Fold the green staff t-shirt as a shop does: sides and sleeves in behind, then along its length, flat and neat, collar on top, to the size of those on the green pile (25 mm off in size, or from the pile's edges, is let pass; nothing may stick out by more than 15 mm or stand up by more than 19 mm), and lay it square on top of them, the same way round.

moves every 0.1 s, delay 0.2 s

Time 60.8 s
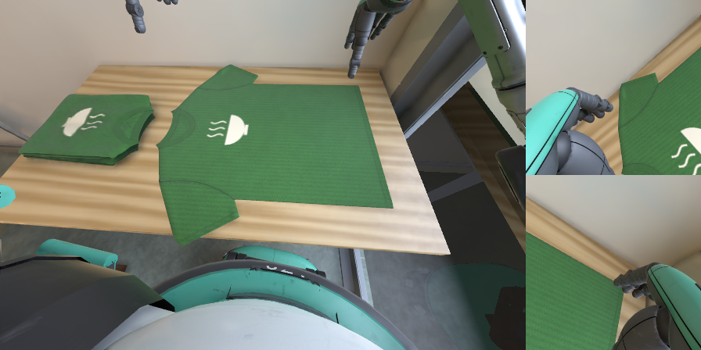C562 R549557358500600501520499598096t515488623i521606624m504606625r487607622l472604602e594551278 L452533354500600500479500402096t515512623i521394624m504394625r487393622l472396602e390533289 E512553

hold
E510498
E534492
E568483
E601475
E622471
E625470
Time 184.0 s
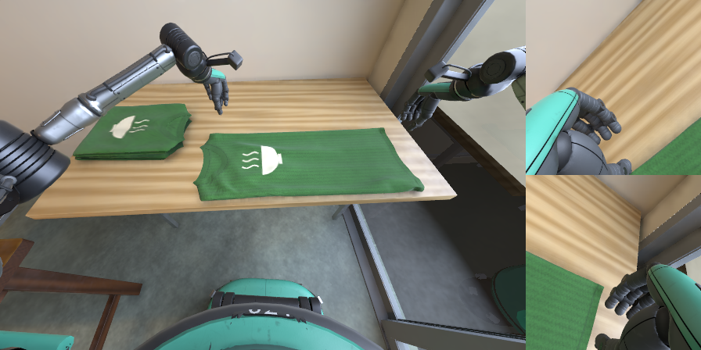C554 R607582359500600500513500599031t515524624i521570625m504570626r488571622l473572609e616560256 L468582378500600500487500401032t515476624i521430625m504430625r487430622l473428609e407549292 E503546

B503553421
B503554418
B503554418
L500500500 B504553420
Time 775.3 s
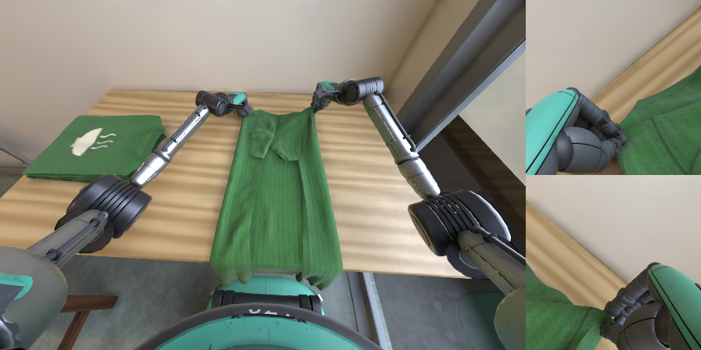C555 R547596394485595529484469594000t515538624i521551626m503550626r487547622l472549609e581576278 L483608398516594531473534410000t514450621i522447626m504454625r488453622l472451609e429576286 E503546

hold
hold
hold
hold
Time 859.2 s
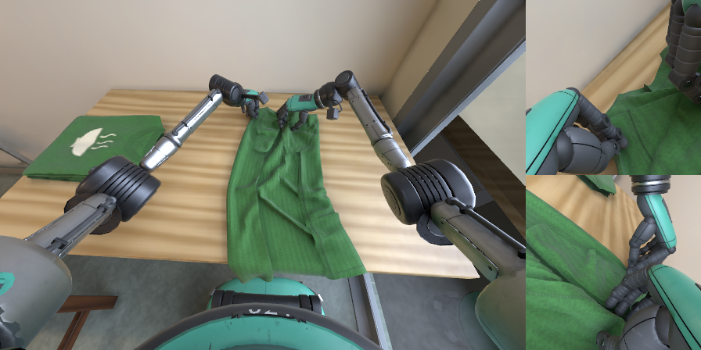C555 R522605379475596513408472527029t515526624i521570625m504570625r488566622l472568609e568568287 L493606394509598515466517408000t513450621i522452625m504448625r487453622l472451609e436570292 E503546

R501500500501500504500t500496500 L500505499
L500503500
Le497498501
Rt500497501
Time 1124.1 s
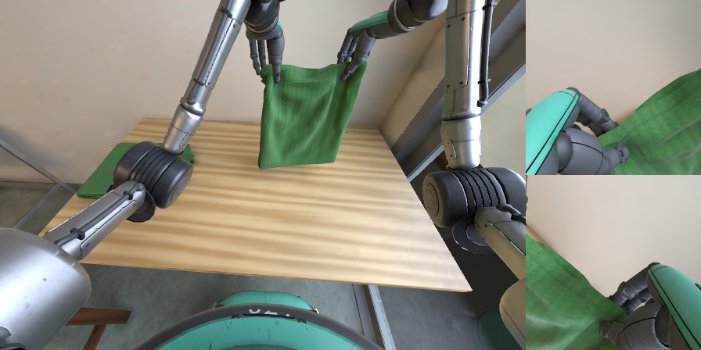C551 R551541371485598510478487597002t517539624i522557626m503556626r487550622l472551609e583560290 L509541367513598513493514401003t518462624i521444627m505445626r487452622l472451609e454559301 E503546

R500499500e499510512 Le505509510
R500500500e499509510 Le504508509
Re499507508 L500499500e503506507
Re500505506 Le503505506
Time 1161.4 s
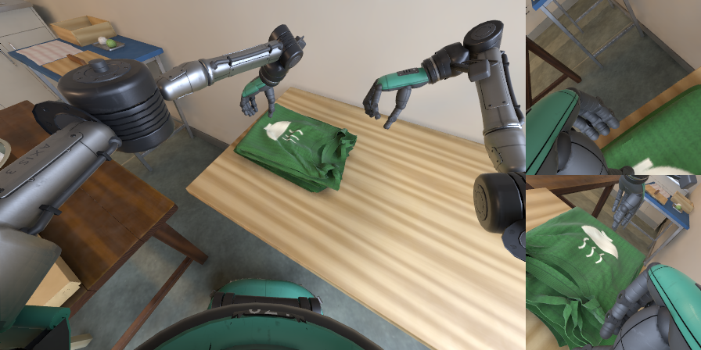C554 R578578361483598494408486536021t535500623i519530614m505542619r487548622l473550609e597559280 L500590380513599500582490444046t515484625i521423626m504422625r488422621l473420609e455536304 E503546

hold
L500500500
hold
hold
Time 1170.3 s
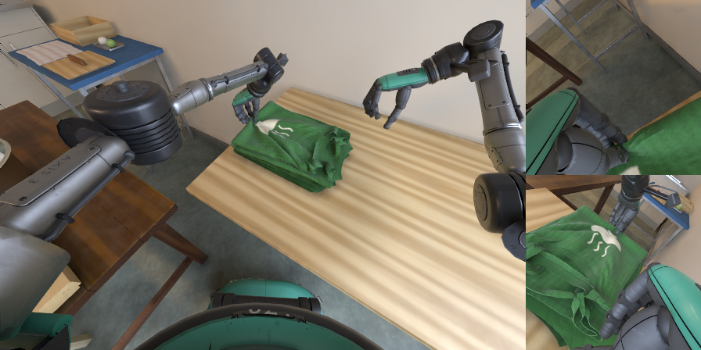C554 R578578361483598494408486536021t535500623i519530614m505542619r487548622l473550609e597559280 L490600388511599502583492445000t515464626i522448626m504449626r488453622l473451609e456540303 E503546

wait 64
L499499501
L498499502
L497499503
L496500504
L496500504
L496500504
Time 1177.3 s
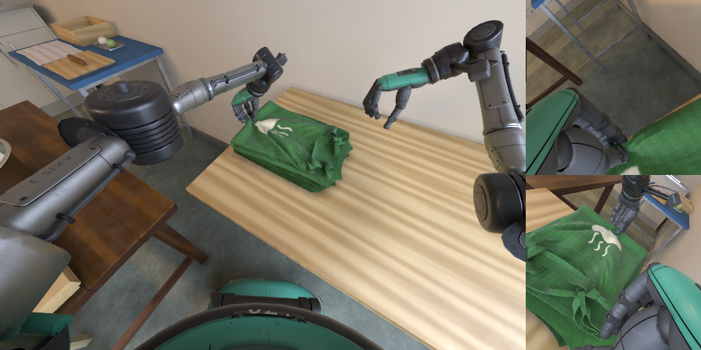C554 R578578361483598494408486536021t535500623i519530614m505542619r487548622l473550609e597559280 L490600389511599501583492445000t515464626i522448626m504449626r488453622l473451609e457540303 E503546

L496500504
L495500504
L496500504
L496500503
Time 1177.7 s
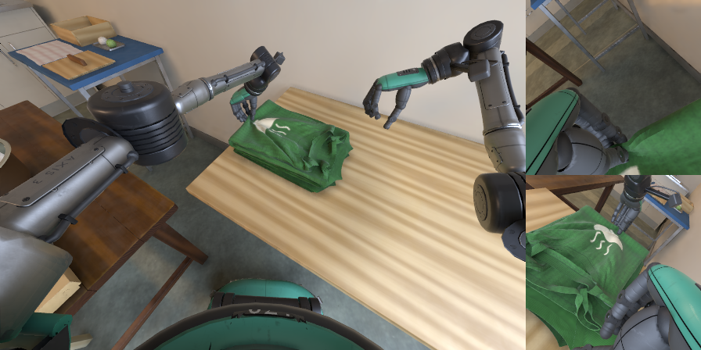C554 R578578361483598494408486536021t535500623i519530614m505542619r487548622l473550609e597559280 L488600390511599501583492445000t515464626i522448626m504449626r488453622l473451609e458540303 E503546

L497500503
L497500503
hold
hold
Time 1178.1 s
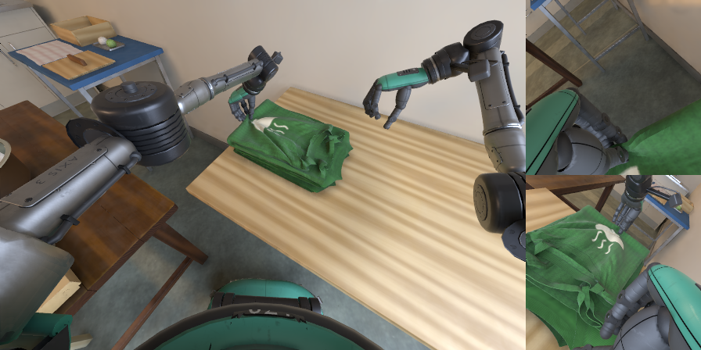C554 R578578361483598494408486536021t535500623i519530614m505542619r487548622l473550609e597559280 L487600392511599501583492445000t515464626i522448626m504449626r488453622l473451609e460540303 E503546

hold
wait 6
Lt501482494i499509497m500503498r500498500l499498500
Lt500494496i499496500m500494499r500492500l498491501
L499499500t500506498i499488500m500487500r499482500l499483501
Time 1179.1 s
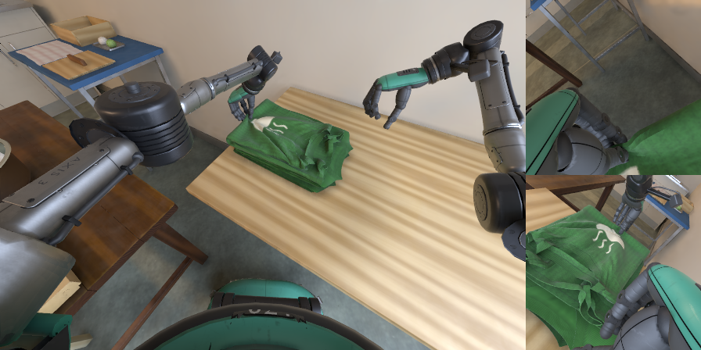C554 R578578361483598494408486536021t535500623i519530614m505542619r487548622l473550609e597559280 L486600392511599502583492445000t515464626i522448626m504449626r488453622l473451609e460540303 E503546

Lt500510499i499486499m500487500r500485500l500485500
Lt500512499i500485498m500489500r500491499
Lt500507500i500492499r500494500l501493499
Lt500502500i500498500m500498500r500496500
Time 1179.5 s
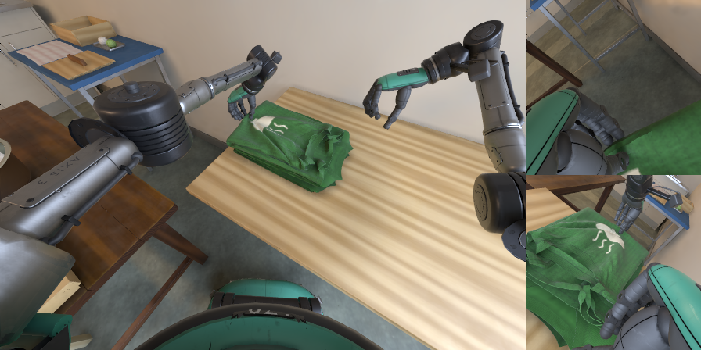C554 R578578361483598494408486536021t535500623i519530614m505542619r487548622l473550609e597559280 L486600392511599502583492445022t515472624i521434626m504435625r487436621l472434610e460540303 E503546

hold
hold
hold
L499500500
hold
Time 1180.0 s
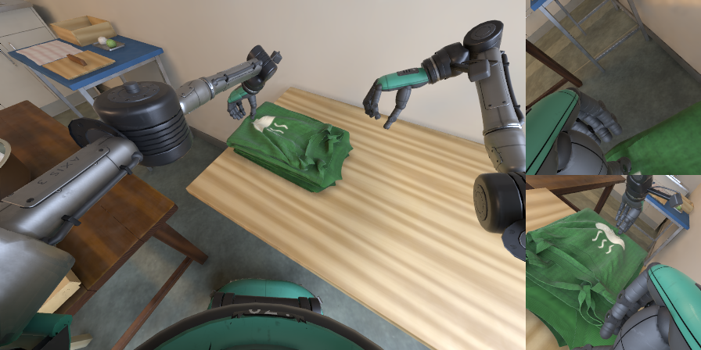C554 R578578361483598494408486536021t535500623i519530614m505542619r487548622l473550609e597559280 L486600392511599502583492445027t515474624i521432626m504433625r487432622l472430609e460540303 E503546

L498499501
L498498501
L498496501
L497496501
L498494501
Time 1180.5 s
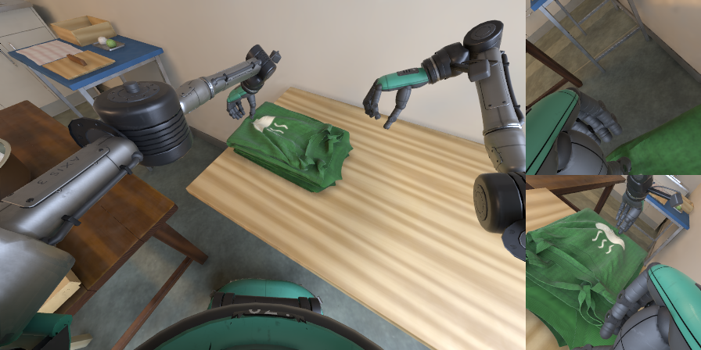C554 R578578361483598494408486536021t535500623i519530614m505542619r487548622l473550609e597559280 L485599393511599502583492445027t515474624i521432626m504433625r487432622l472430609e460540303 E503546

L499492500
L500488499500501501500
L500486498
L500484498500502500500e489489503
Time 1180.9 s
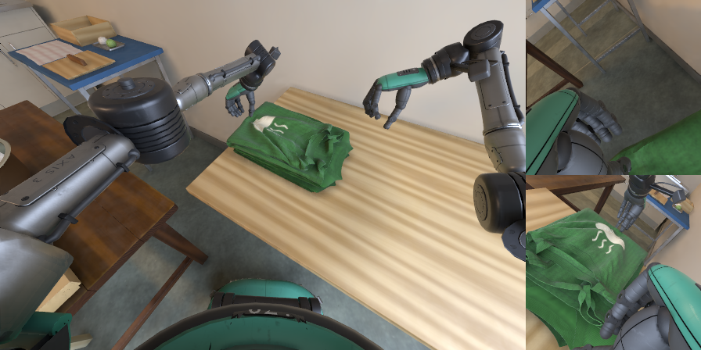C554 R578578361483598494408486536021t535500623i519530614m505542619r487548622l473550609e597559280 L485596393510599502583492444027t515474624i521432626m504433625r487432622l472430609e458539303 E503546

L501482497500503500500
L501481497500503500500
L502481496500502500500
L502483496500502500500
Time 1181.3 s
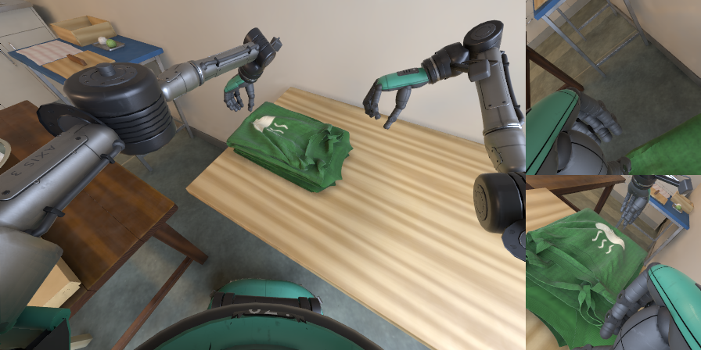C554 R578578361483598494408486536021t535500623i519530614m505542619r487548622l473550609e597559280 L485589392510600501581493441027t515474624i521432626m504433625r487432622l472430609e454535304 E503546

L502484497500502500500
L501489498500502500500
hold
L500499499
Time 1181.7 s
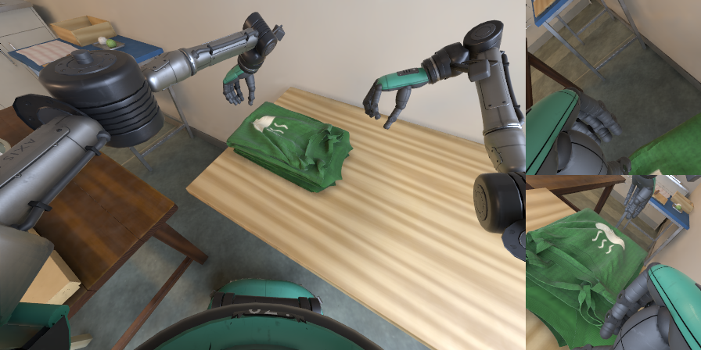C554 R578578361483598494408486536021t535500623i519530614m505542619r487548622l473550609e597559280 L486583391510600501579493439027t515474624i521432626m504433625r487432622l472430609e451532305 E503546

L500499500
hold
L503498497t500506500i500495500m500494500r500494500l500495500
L506498493500501500500t500510500i500490500m500490500r500489500l500490500
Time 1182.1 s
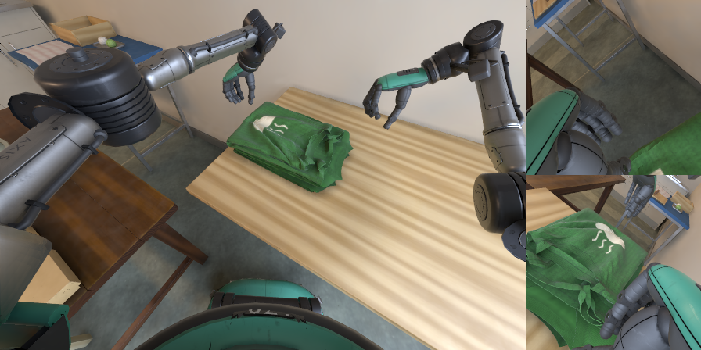C554 R578578361483598494408486536021t535500623i519530614m505542619r487548622l473550609e597559280 L486583391510600501579493439027t515474624i521432626m504433625r487432622l472430609e451532304 E503546

L509497489500502500500
L511496486501503500500r500495500
L513495484501503500500m500498500
L514495483501503500500
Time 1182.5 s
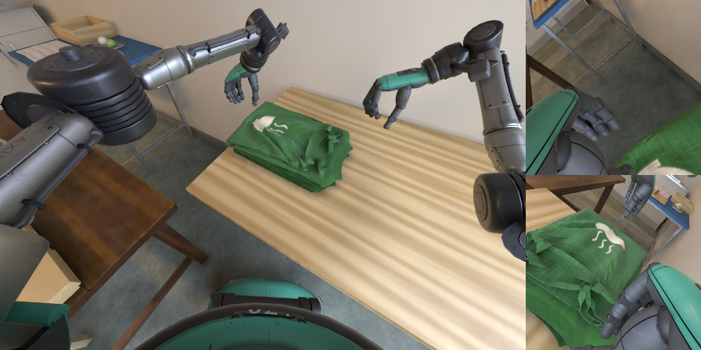C554 R578578361483598494408486536021t535500623i519530614m505542619r487548622l473550609e597559280 L489582387510600502577493437045t515483624i521423626m504423625r487422622l472420609e448531305 E503546

L515495481500503501500
L516496480500504501500
L517496479500504500500
L519496478500504500500e496495499
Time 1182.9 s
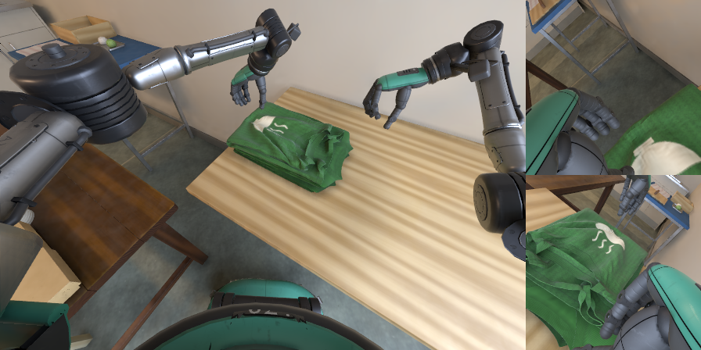C554 R578578361483598494408486536021t535500623i519530614m505542619r487548622l473550609e597559280 L495580379509600502575495433047t515484624i521422626m504422625r487422622l472420609e445531305 E503546

L519496476500504500500
L520496476501505500500
L520496475501505500500
L520497474500505500500
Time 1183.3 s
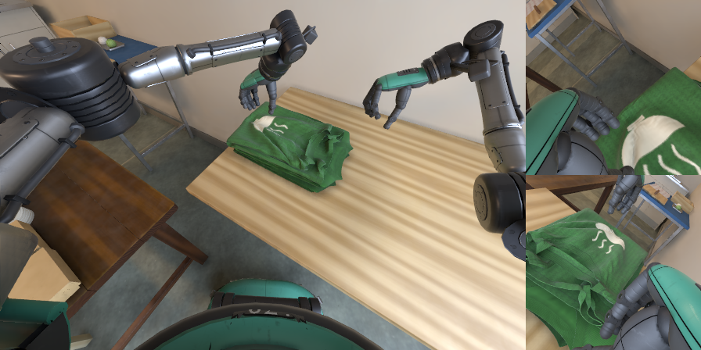C554 R578578361483598494408486536021t535500623i519530614m505542619r487548622l473550609e597559280 L503579370509600503570496429047t515484624i521422626m504422625r487422622l472420609e443529305 E503546

L520498474500505500500
L521499474500505500500
L521499473501505500500
L521500473501505501500e508498500
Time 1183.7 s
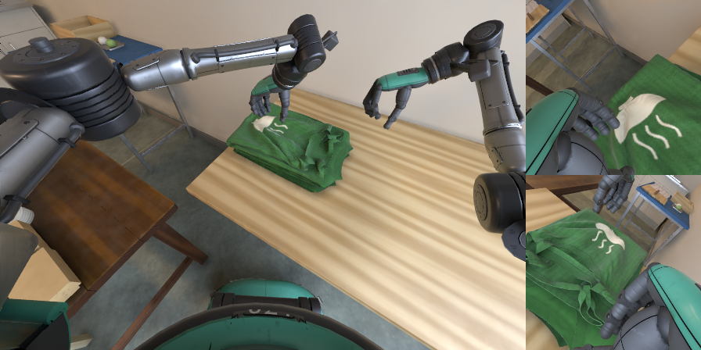C554 R578578361483598494408486536021t535500623i519530614m505542619r487548622l473550609e597559280 L511578359509600503565496424047t515484624i521422626m504422625r487422622l472420609e444530305 E503546

L520500473500505501500e509497500
L520500473500505500500e509498500
L520500474500505500500
L520501474501505500500
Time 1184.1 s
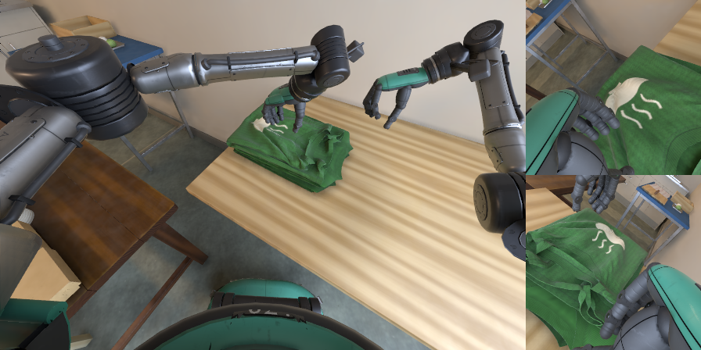C554 R578578361483598494408486536021t535500623i519530614m505542619r487548622l473550609e597559280 L519578348509600504560498420047t515484624i521422626m504422625r487422622l472420609e447529305 E503546

L519501475501505500500
L518501475500505500500
L517501476500504500500
L516502477500504500500e511496498
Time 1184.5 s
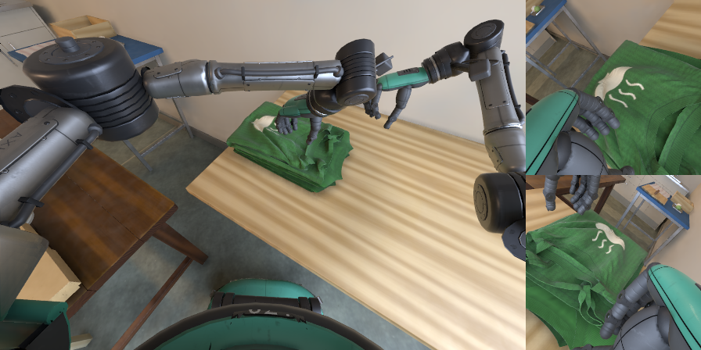C554 R578578361483598494408486536021t535500623i519530614m505542619r487548622l473550609e597559280 L527578338509600504554499416047t515484624i521422626m504422625r487422622l472420609e451530304 E503546

L515502479501504500500e511489498
L514501480501504500500e511488498
L513502481500504500500e511494498
L512501483500503500500e510499498
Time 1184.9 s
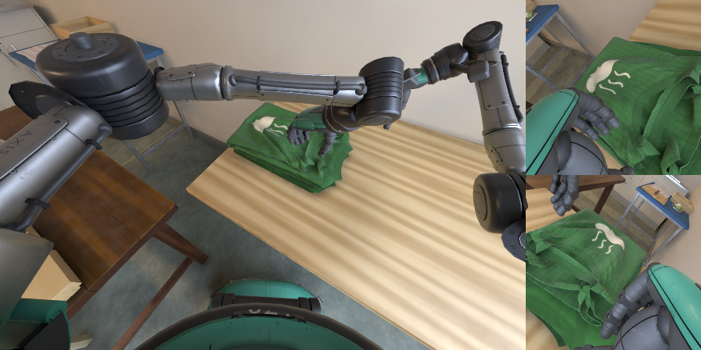C554 R578578361483598494408486536021t535500623i519530614m505542619r487548622l473550609e597559280 L533580329509599505549500413047t515484624i521422626m504422625r487422622l472420609e456527304 E503546

L510502485500503500500
L509503486500503500500
L507501490
hold
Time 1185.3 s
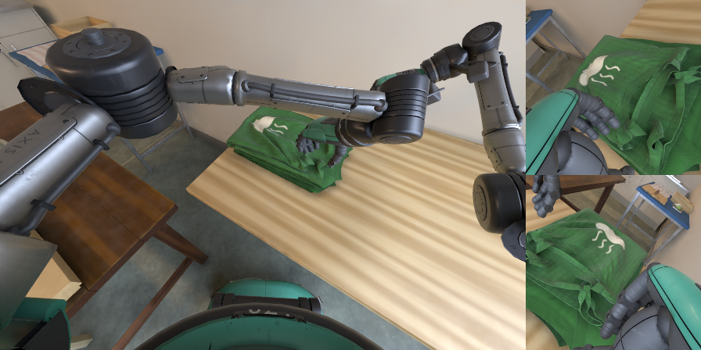C554 R578578361483598494408486536021t535500623i519530614m505542619r487548622l473550609e596559280 L538581323509599505545500411047t515484624i521422626m504422625r487422622l472420609e460527303 E503546

hold
hold
Rt502507501i501513508m501498496r501500498l502502499
Rt507510499i501508503m501489490r503489493l506493496
Rt509510498i500508502m501487488r503485490l508488493
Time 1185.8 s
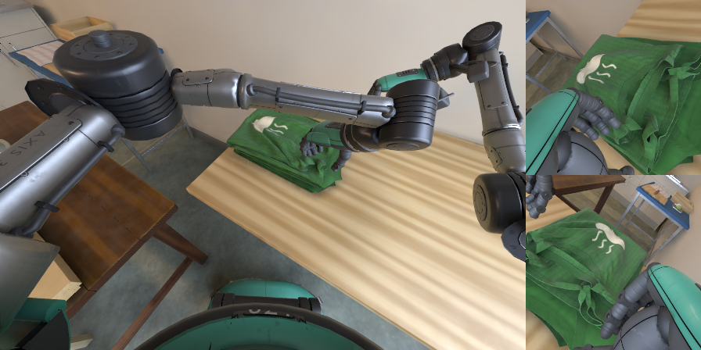C554 R578578361483598494408486536021t535500623i519531614m505542619r487548622l473550609e597559280 L539581321509599504545500411047t515484624i521422626m504422625r487422622l472420609e461527303 E503546

Rt510506498i500508502m501488488r502485490l506488493
Rt510502498i500511504m499493490r502487489l504489493
Rt509501497i500512504m499496492r501491491l504493494
Rt509501497i500512504m499498494r501494492l504495494
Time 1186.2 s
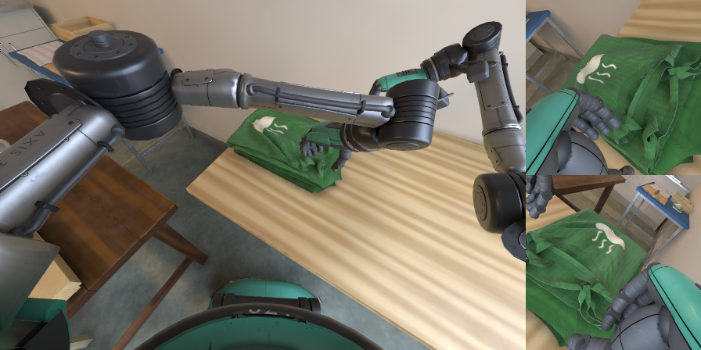C554 R578578361483598494408486536010t546511621i520543619m506528605r490532611l480538602e596559280 L539581321509599504545500411047t515484624i521422626m504422625r487422622l472420609e461528303 E503546

Rt509501497i500512503m500499494r501497494
Rt508501497i501513503m500500495r500498495l503498496
Rt508501497i501512502m500500495r500499495l503498495
Rt507501497i501512501m500500495r500499495
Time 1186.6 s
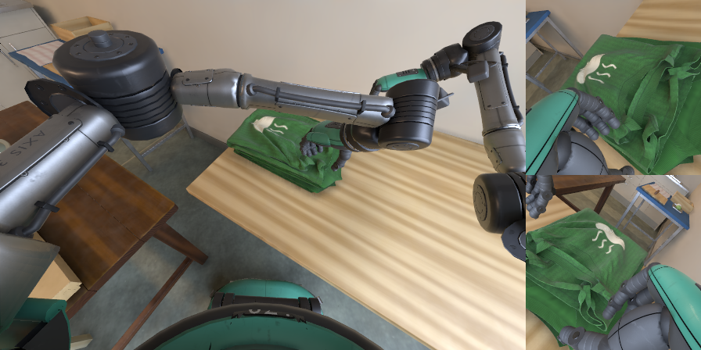C554 R578578361483598494408486536015t558512618i520559624m505526596r492524601l481532596e597559280 L539581321509599504545500411047t515484624i521422626m504422625r487422622l472420609e461528303 E503546

Rt507501497i500512501m500501495r500499495l503498495
R500500500t508501496i500512500m500501495r500500495l503498495 Lt500497500i500503500m500503500r500503500l500503500
R499502499500501501500t509501495m500501495r500500495l503498495 L500500501501502500500t500494500i500505500m500505500r500505500l500506500
R499504498501501501500t510502494m500501495r500500495l503499495 L500501502501504500500i500505500m500505500r500505500
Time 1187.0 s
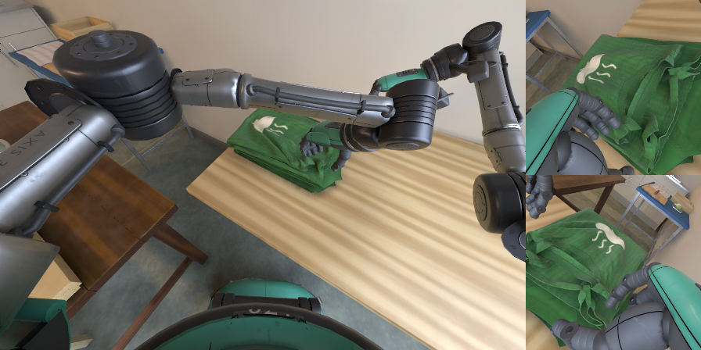C554 R578578361483598494408486536022t567513614i521574626m505526589r492523595l481529591e597559280 L539581321509599504545500411047t515484624i521422626m504422625r487422622l472420609e461528303 E503546

R499506498502501502500t510502493m500501495r500500495l503499495 L500503503501505500500t500495500i500506500m500505500r500505500l500505500
R499507498503501502500t510503493m500502495r500500495l503500495 L500503503501505500500t500496500i500506500m500505500r500505500l500505500
R498508498503502502500t508503494m500502495r500501495l503500495 L501504504501506500500t500496500i500506500m500505500r500505500l500505500
R498509497503502502500t506502496m500502495r499501495l503500495 L501505505501507501500t500496500i500506500m500505500r500505500l500505500
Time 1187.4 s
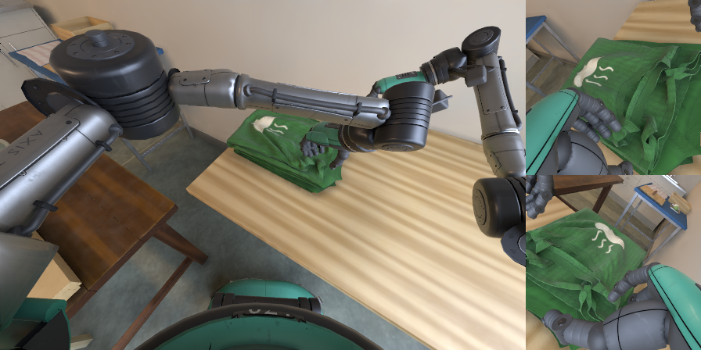C554 R577580361480598496409483537023t579515606i521580625m505527583r492522587l482527585e597562278 L539582322509599505540501408034t515478624i521429626m504429625r487428622l472427609e459528303 E503546

R497509497503502503500m500502495r499501495l503500494 L501506505500507501500t500496500i500506500m500505500r500505500l500505500
R497510498503502503500m500502495r499501495l503500494 L501507505500507501500t500496500i500506500m500505500r500505500l500505500
R498511498503502503500t500500499m500503495r499502496l503500494 L501508505501507500500t500495500i500506500m500505500r500505500l500505500
R498512498504502503500t502493499m500503496r499502496l503500494 L501509505501506500500t500495500i500506500m500505500r500505500l500505500
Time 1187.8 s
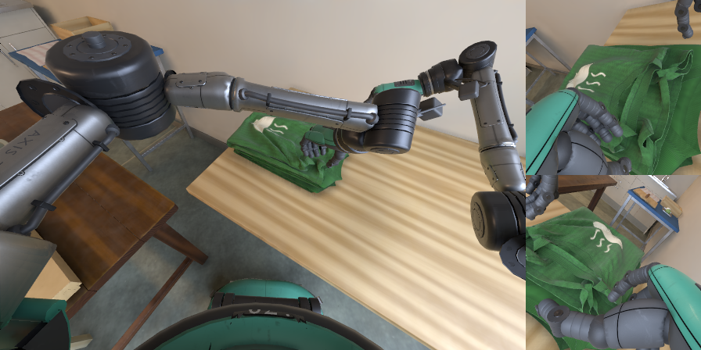C554 R576584360477597501410479539023t587517601i521580625m505530576r492523580l482527579e598567274 L539584324509600505531502405022t515473625i521437626m504435625r487435622l472433609e457528304 E503546

R497512498504502502500t502493499m500503496r499502496l502500495e504510489 L502509505501506500500t499495500i500506500m500505500r500505500l500505500
R497512498503501502500t501497500m500503496r499503496l502501495 L502509505501506501500t499495500i500507500m500505500r500505500l500505500
R497512497503501502500t500499500m500503496r499503496l502501495 L502509505500505501500t500495500i500507500m500505500r500505500l500505500
R497511498503501503500t501496499m500503496r499503496l502501495 L502509505500505500500t500495500m500505500r500505500l500505500
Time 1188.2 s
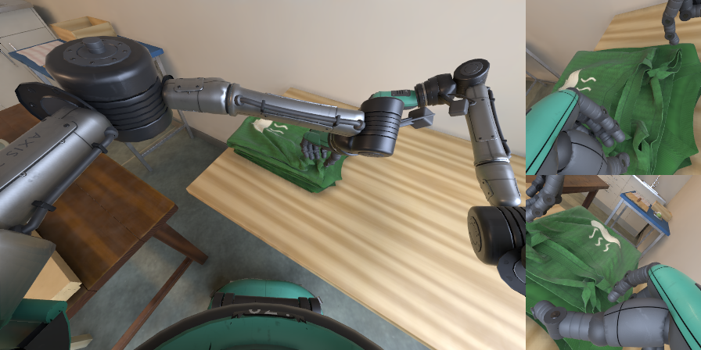C554 R575589359474596506412474540031t589511600i521580625m505534570r492525573l481527574e599571270 L540588327509599505522503403010t515467625i521444626m504441625r487441622l472439609e456530304 E503546

R497511498503500502500t501497499m500504496r499503496l502501495 L503509505500505500500t500495500m500505500r500505500l500505500
R497511499503500502500t500501500m500504497r499503496l502502495 L502509504500504500500t500495500m500505500r500505500e501500500
R498510499503500502500t499502500r499503496l501502496 L503509504500503501500t500494500r500503500
R498509499502501502500t500497500r499503497l501502496 L502508504500502501500t500495498i500503499m500501499
